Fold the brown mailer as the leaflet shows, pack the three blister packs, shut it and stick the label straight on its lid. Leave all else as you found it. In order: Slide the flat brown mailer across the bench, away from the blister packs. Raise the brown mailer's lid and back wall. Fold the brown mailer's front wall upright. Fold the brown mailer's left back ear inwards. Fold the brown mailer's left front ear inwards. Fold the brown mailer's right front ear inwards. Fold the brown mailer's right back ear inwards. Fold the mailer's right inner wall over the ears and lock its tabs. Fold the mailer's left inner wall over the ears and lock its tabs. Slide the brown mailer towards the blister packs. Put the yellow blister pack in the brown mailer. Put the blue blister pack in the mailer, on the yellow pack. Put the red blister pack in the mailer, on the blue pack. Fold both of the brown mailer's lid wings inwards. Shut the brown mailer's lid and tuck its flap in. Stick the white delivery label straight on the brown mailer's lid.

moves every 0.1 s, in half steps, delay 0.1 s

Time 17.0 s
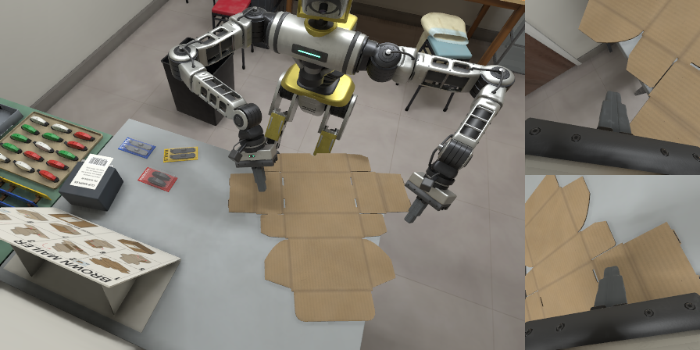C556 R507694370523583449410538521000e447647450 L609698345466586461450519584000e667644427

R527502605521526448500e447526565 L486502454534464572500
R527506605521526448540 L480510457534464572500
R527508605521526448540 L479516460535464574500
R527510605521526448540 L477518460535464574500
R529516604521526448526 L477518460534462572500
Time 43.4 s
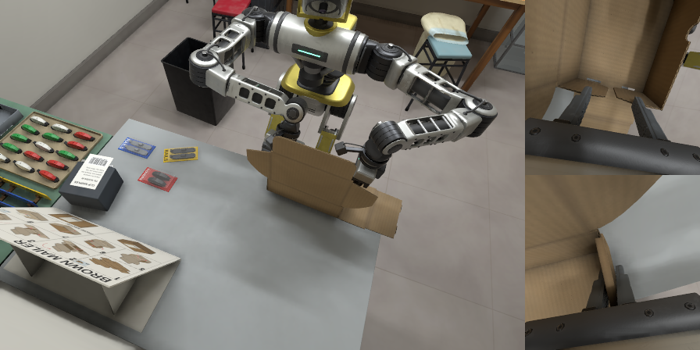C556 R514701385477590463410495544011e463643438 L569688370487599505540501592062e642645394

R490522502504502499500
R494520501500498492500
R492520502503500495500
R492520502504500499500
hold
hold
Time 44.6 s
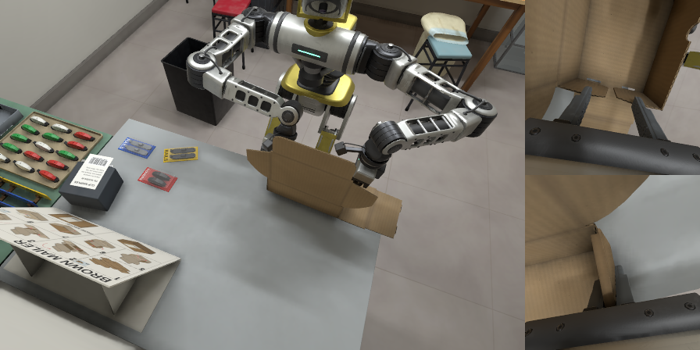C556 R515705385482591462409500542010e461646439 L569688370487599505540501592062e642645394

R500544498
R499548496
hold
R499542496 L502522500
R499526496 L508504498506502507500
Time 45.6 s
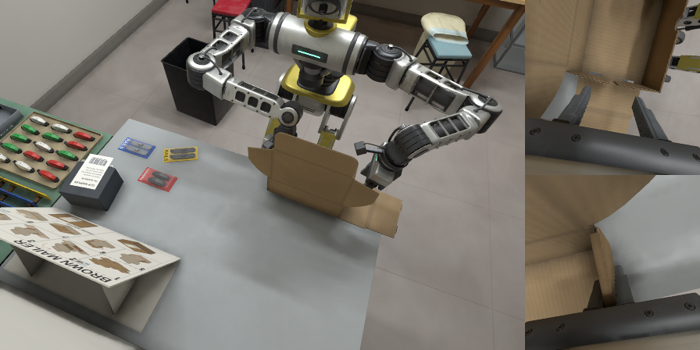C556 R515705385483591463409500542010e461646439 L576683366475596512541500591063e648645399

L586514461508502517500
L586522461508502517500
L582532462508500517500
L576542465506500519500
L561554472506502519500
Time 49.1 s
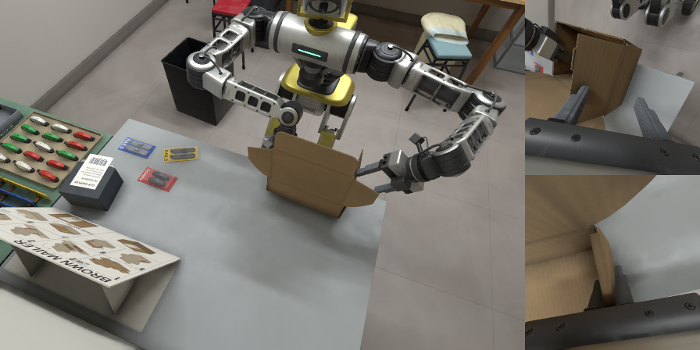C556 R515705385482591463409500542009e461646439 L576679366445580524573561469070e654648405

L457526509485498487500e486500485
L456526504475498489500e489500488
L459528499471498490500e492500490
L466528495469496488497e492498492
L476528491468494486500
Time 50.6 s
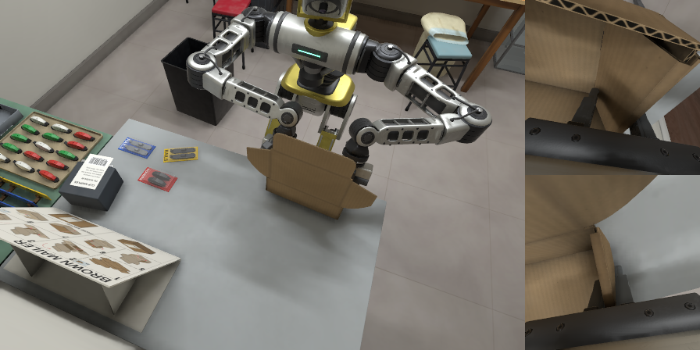C556 R514705385482592464410499543009e461646439 L563700362488590458593495462035e642650394

L519522492501498494490
L521518491501498496490
L517518492501498494490
R504506499 L513518493504500501490
L511518495508504508490
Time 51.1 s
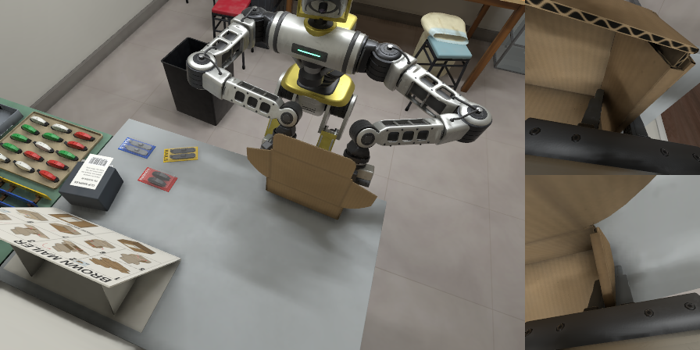C556 R514705385482592464410500543009e461646439 L564701362487590458592495462024e642650395

L509518496507502505490
L509518496503500497490
L507518496503498493492
L507518496503498493493
L506518499503498495494
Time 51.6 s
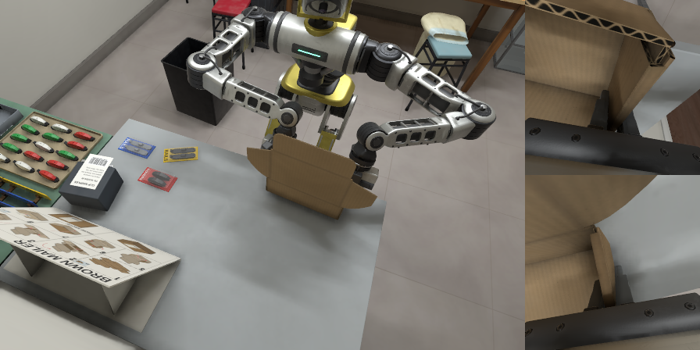C556 R514705385482592464410499543009e461646439 L565701361481590461591501459010e646650397

L504516499503498495495
L502516500503498497495
hold
hold
L502524500504496499509
L502532500
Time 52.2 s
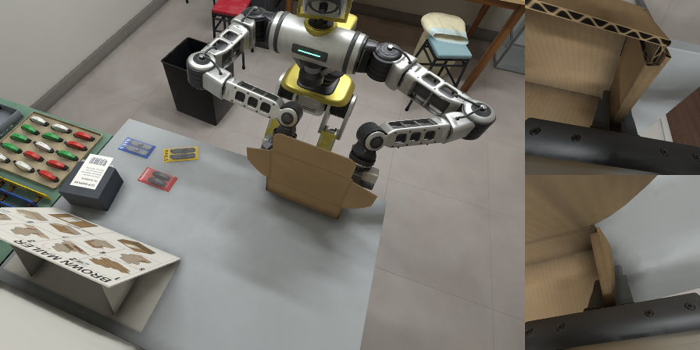C556 R514705385482592464410499543009e461646439 L565701361482590460591500459009e646650397

L500534500502498498509
L500534500
L500534500
L500538500
L500542500
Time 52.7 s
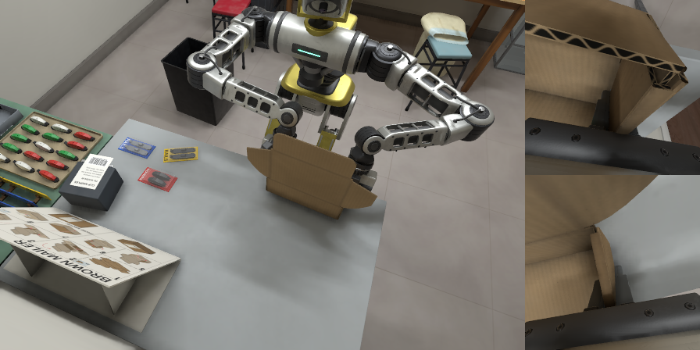C556 R514705385482592464410499543009e461646439 L565705361483591462591500460010e645651397

L500544498
L500544498498498500500
L500540498
L502524498
R503506497 L499506496
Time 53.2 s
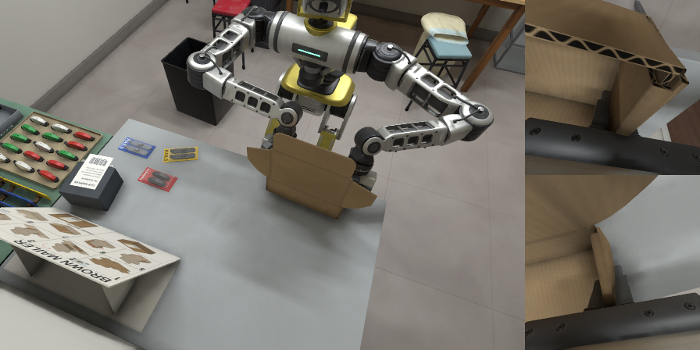C556 R514705385482592464410499543009e461646439 L565705362483591463591500459010e645652397

L499502496
hold
hold
hold
B504500500
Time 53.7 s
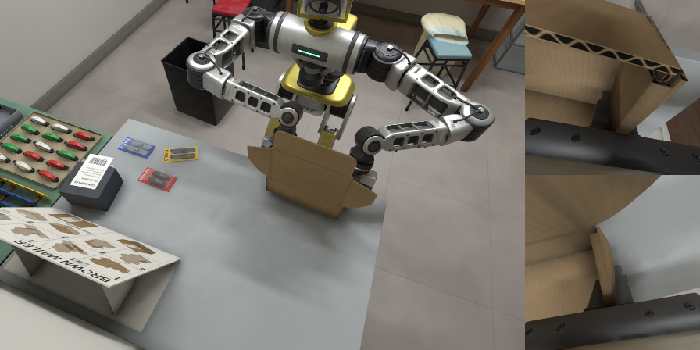C556 R514705385482591463410499543009e461646439 L565705362483591462592500460010e645652397

B516500500
B530500500
B537500500
B531500500
B516500500
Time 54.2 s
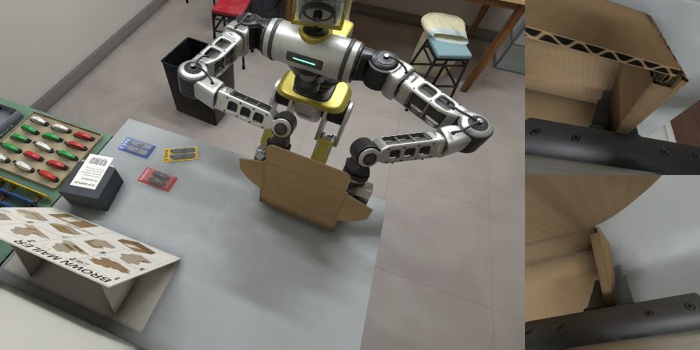C556 R509705374482592464410499543009e456646429 L560705350483591462592500460010e641652387

hold
hold
hold
hold
hold
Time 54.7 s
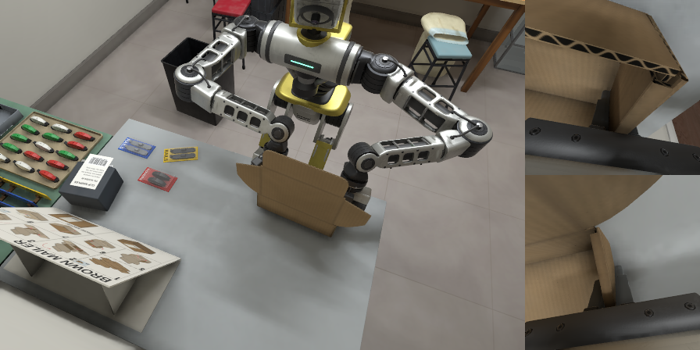C556 R508705371482591464410499543009e454646425 L559705348483591462592500460010e639652383

R500500500500500500500 L500500500500500500500
hold
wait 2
R502500500500500500521 L500502500500500500490
hold
hold
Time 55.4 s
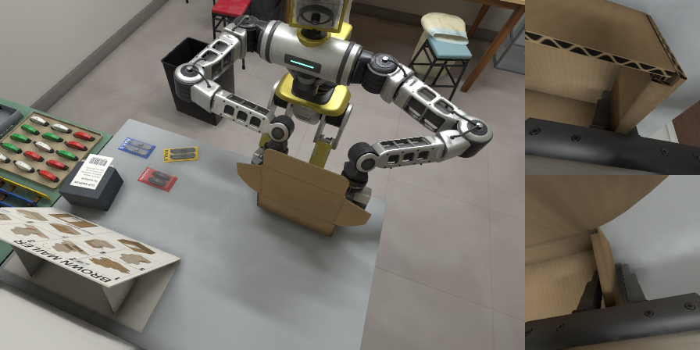C556 R508705371482591464410499543030e454646426 L559705348483591462591500459009e639652383

R504476509
R509434523
R502406536500506498500
R487400546503514495500
R451418549508524492500 L490502502
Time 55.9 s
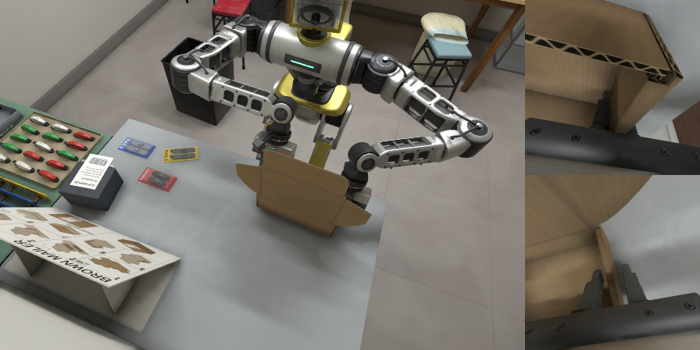C556 R508690377482592464411500546030e453639427 L559705348483591462592501460009e639652383

R407448553512538487540 L477502505
R379474553513546485540 L452502513498498500500
R368490551515548484521 L427502522500496500500
R368498551515548484500 L413502525
R368498551513548485500 L409502526500498500500
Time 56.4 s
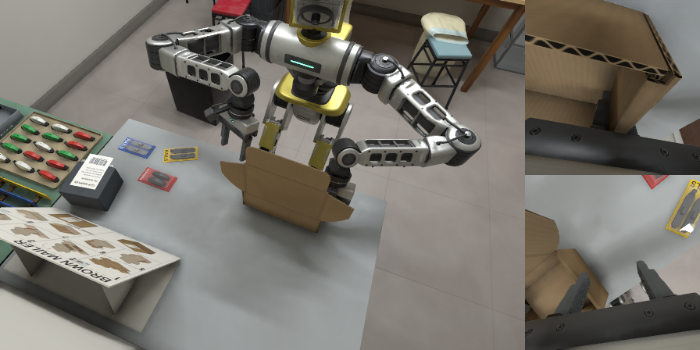C556 R481679392484597481434504575072e435635444 L546705352484591462592500462009e630653377

R369502549513548485500 L410502528500498500500
R369510549513546483500 L410502528500498500500
R383526544513546485500 L425502522500498500500
R406546537513546485500 L448502515500498500521
R432560527512536489500 L471502508
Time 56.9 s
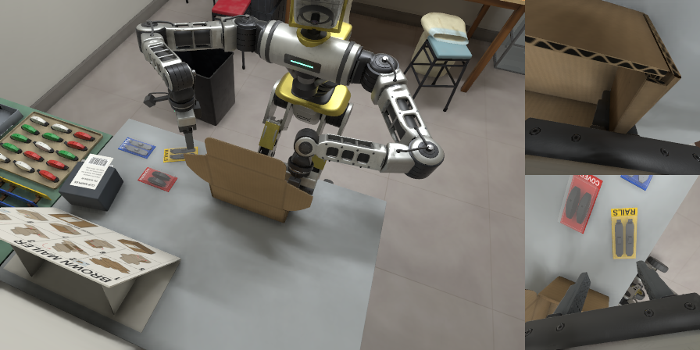C556 R447683406495600497475501597072e420641470 L524705359485591461593500464009e605655368

R451562519507522494500
R472546510503510497500 L501482506
R489520505 L507450513
L514428517517486513500
L522422518547466529500
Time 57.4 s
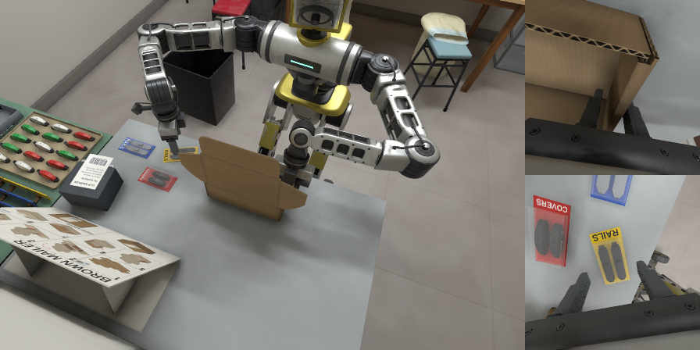C556 R438694410501600503489497599072e418647478 L522697362484592463594502465030e601653367

L537422508568452540500e580488519
L551426499575448545500
L561432489575446545500
L565440480575446545500
L555444463575448545500
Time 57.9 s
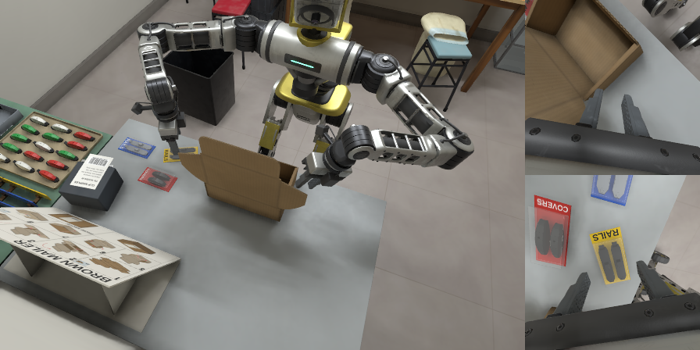C556 R438694410500600503489498599072e418647478 L535677362455589511587541526030e623651374

L539448444575448545500
L516456433577448545500
L495468429575448545500
L484478436575448543500
L482484447575448543500
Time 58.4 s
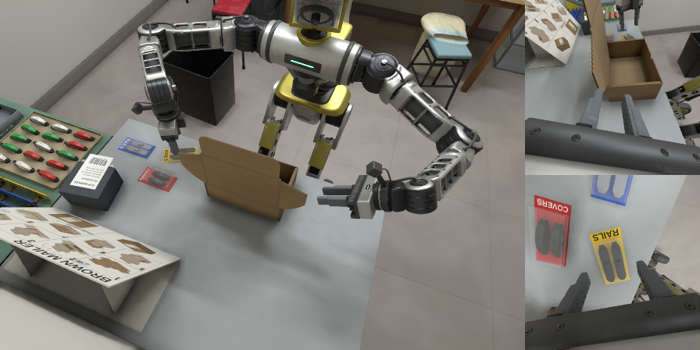C556 R438694410500600503489498599072e418647478 L541665345414543528541525588030e635657381

L490492463554460533500
L497496484524482515500
hold
L498500502
hold
